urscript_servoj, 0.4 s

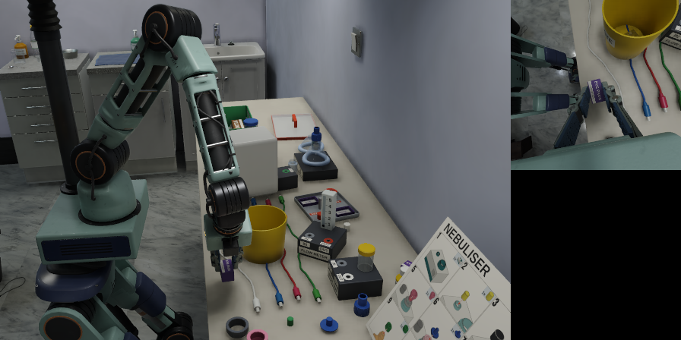R joints 14 31 -30 125 39 58 9, 310 -119 83, -5 47 -88, 99 12 1, 29. Torso joints 346. Base. Camera 321 -1101 793, 6 90 -43, 100 -8 -2
servoj([0.2470, 0.5375, -0.5294, 2.1882, 0.6846, 1.0203, 0.1549])
rq_move(202)
set_torso([0.346])
set_base([0.000, 0.000, 0.0000])

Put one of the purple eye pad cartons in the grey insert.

servoj([0.1994, 0.4660, -0.5487, 2.1956, 0.6833, 1.0464, 0.2710])
rq_move(205)
